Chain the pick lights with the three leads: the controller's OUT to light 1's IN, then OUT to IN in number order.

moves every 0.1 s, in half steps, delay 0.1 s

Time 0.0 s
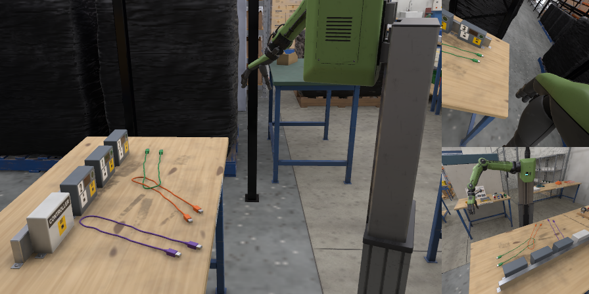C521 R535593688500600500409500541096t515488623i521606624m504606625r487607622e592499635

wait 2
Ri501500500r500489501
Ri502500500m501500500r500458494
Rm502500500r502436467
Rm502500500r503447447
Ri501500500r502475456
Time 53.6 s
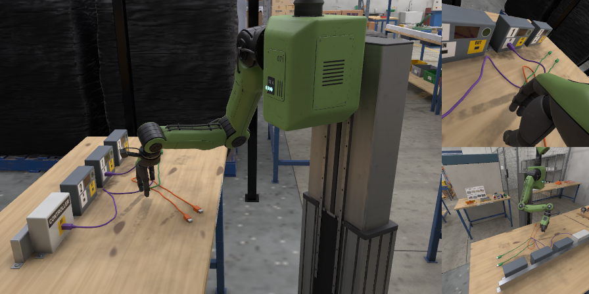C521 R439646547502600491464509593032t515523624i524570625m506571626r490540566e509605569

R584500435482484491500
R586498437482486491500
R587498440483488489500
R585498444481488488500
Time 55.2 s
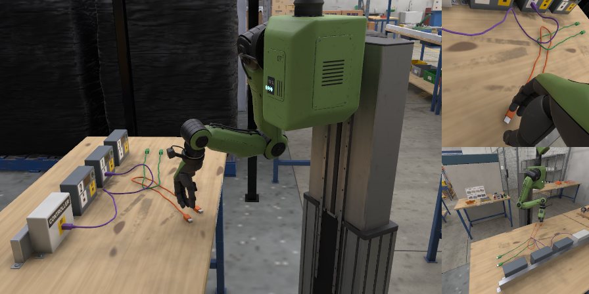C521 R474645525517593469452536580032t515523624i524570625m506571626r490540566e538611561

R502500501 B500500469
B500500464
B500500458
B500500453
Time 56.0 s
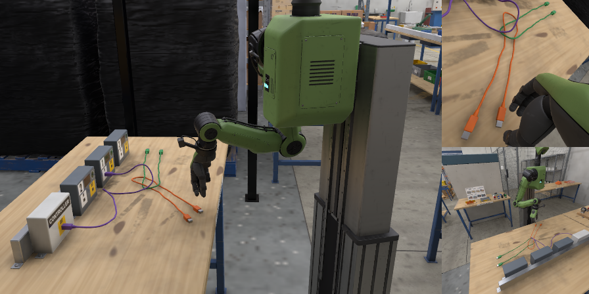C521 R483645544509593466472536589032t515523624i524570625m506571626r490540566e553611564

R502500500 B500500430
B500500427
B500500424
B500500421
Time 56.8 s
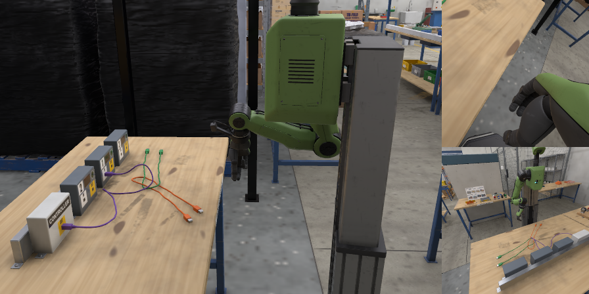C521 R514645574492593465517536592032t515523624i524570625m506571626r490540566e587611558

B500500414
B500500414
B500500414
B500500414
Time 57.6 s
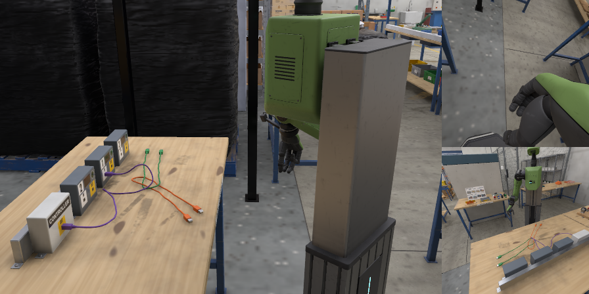C521 R555645586477593473557536574032t515523624i524570625m506571626r490540566e611611540

B500500427
B500500430
B500500434
B500500437
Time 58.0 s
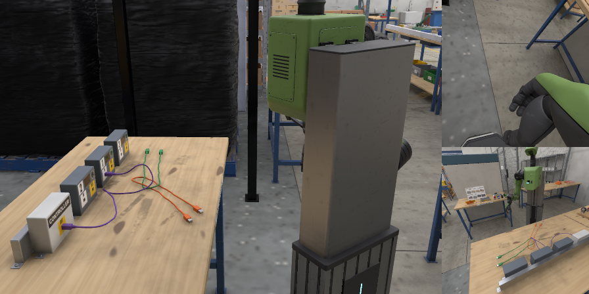C521 R575645585471593479572536559032t515523624i524570625m506571626r490540566e620611527

B500500442
B500500447
B500500452
B500500458
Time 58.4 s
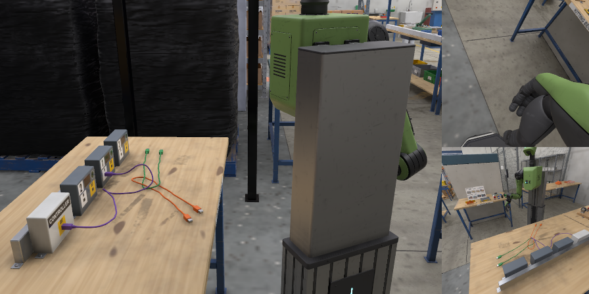C521 R592645580468593485583536544032t515523624i524570625m506571626r490540566e625611514

B500500463
B500500469
R500498502 B500500475
B500500481
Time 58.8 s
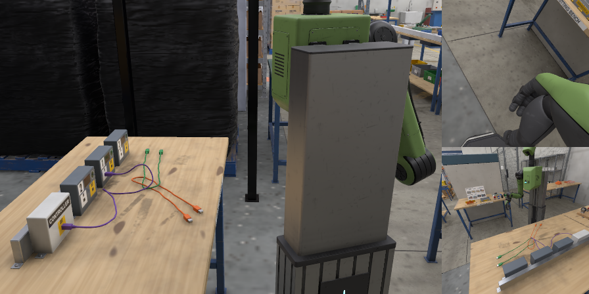C521 R601645576466593488587536535032t515523624i524570625m506571626r490540566e626611508

B500500486
R500500500500498500500 B500500493
B501500500
B503500508
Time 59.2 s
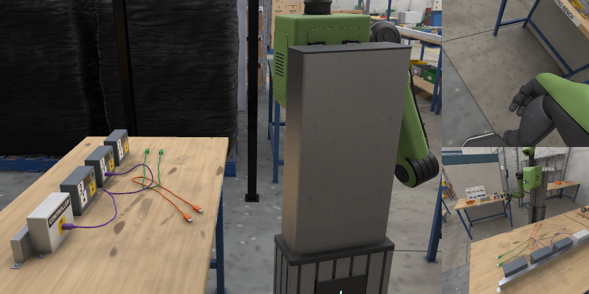C521 R603645575466593489588536532032t515523624i524570625m506571626r490540566e627611506

B506500516
B509500525
B512500533
R497500503 B516500540
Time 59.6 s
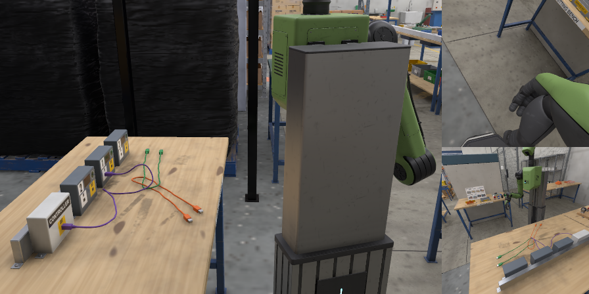C521 R598645580467593488586535537032t515523624i524570625m506571626r490540566e625611514

B519501547
B521501554
B523501559
B526501565
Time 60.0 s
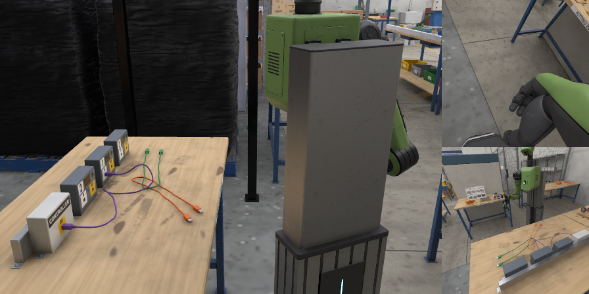C521 R585645591468593483580536548032t515523624i524570625m506571626r490540566e621611527

B528502571
B529502575
B531502578
B532502580
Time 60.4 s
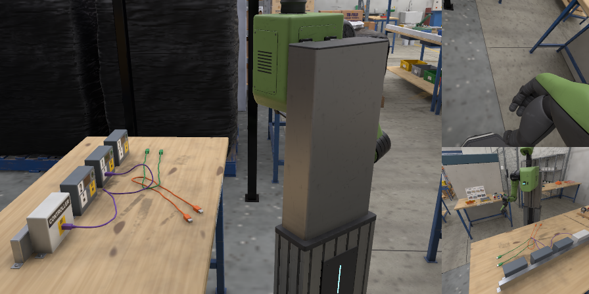C521 R558645607473593476567536565032t515523624i524570625m506571626r490540566e605611557

R498500499 B532503583
B533503584
B533503583
B533503582
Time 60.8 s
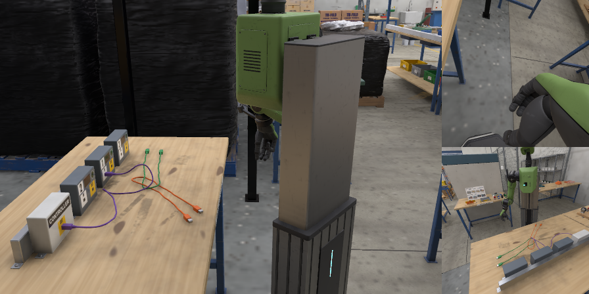C521 R526645617480593470549536580032t515523624i524570625m506571626r490540566e583611579

B532503581
B532503579
B530503575
B529502571
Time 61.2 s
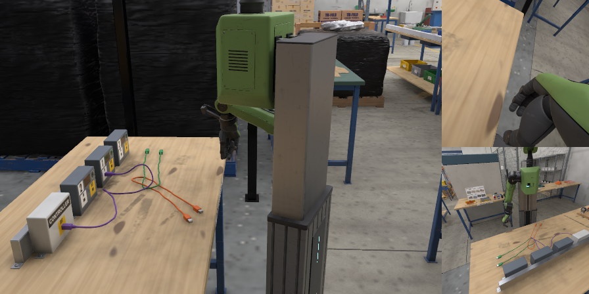C521 R496645618487593467530536588032t515523624i524570625m506571626r490540566e564611592

B527502566
B525502562
B523502558
B520502550
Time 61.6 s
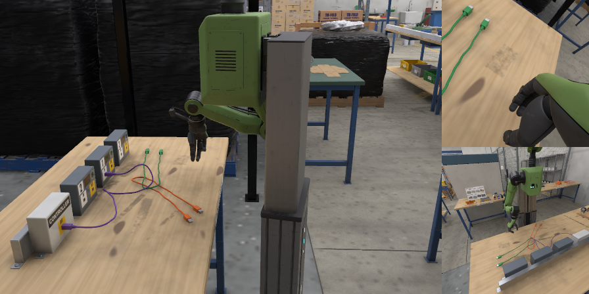C521 R466645613495593465510536593032t515523624i524570625m506571626r490540566e535611604

B517501543
R502500500 B514501536
R504500499500500500500 B512501530
B508501522
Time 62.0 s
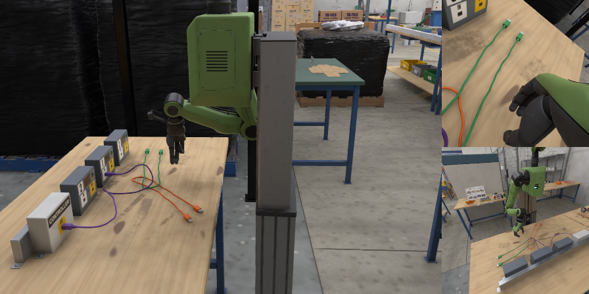C521 R450645607499593464498536593032t515523624i524570625m506571626r490540566e521611607

B505501514
hold
hold
hold
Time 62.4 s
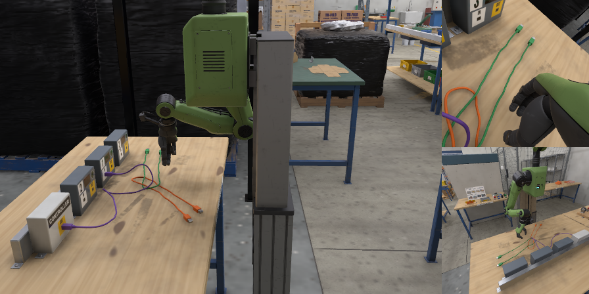C521 R446645605501593464495536593032t515523624i524570625m506571626r490540566e519611607

hold
hold
R482500535510504499500 B500500500
R467500573518508498500
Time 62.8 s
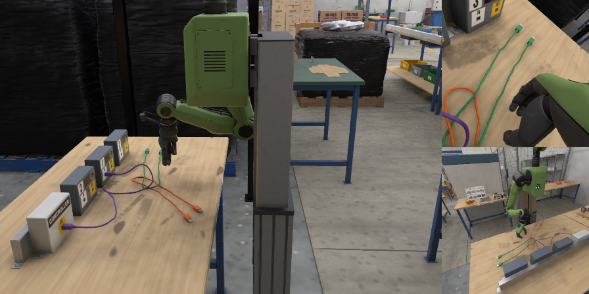C521 R446645606501594465495535593032t515523624i524570625m506571626r490540566e517611609

R458500594522512499500
R456498598524516499500
R459496600522518497500
R461494600522520497500
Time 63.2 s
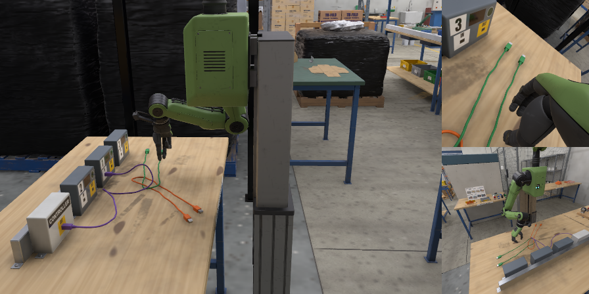C521 R438646624499598479504521598032t515523624i524570625m506571626r490540566e509609619

R463490602522522497500
R463488604520524497500
R465486603518526498500
R467482603516528500500
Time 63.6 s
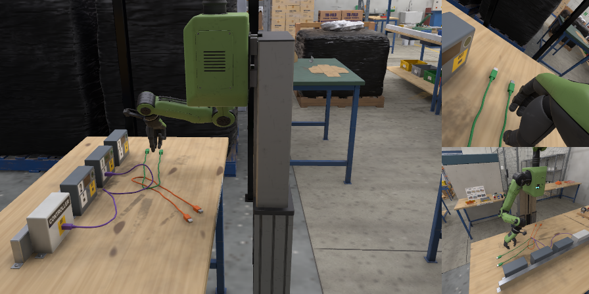C521 R429644646500600494520506598032t515523624i524570625m506571626r490540566e498604630

R475486602514532498500
R483494599509536495500
R489506586503540494500
R493516569499542492500
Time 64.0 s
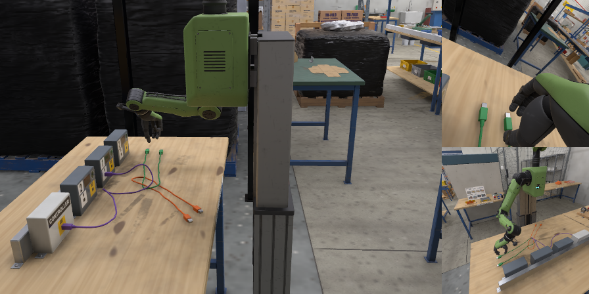C521 R423642671503600503546496589032t515523624i524570625m506571626r490540566e482598637

R491518554495544495500
R487512540494544497500
R486508528494546497500
R488506520494546497500
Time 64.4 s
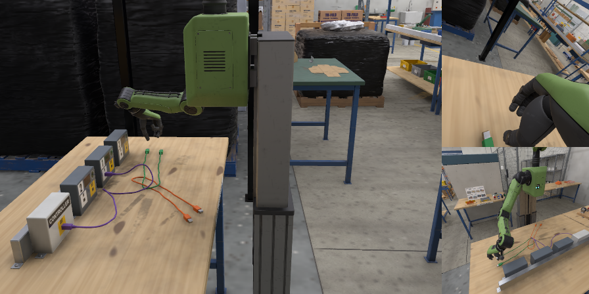C521 R421645681507600498569496572032t515523624i524570625m506571626r490540566e469595637

R493504511496548497500
R499500504495548495500
R501494496495546493500
R500490486493544493500
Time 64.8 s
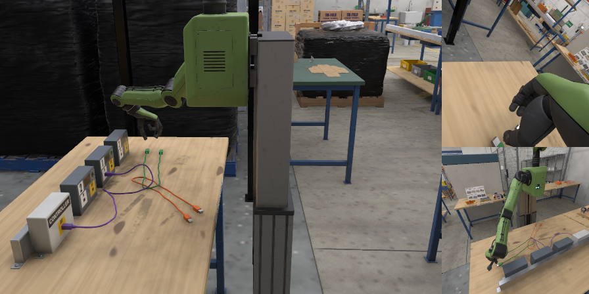C521 R419646683508599491590497543032t515523624i524570625m506571626r490540566e453586636

R499484474493544491500
R493482463497544490500
R480494452513542492500
R469508450526534495500
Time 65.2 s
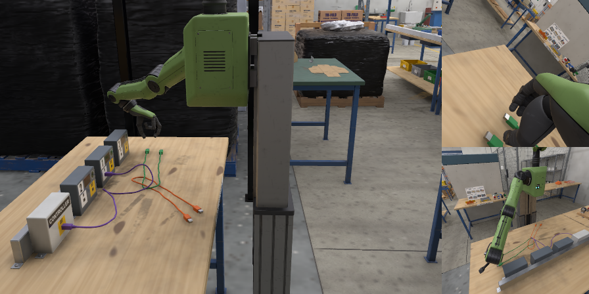C521 R418643678509598484599492511032t515523624i524570625m506571626r490540566e440573636

R477510465520520497500
hold
hold
hold
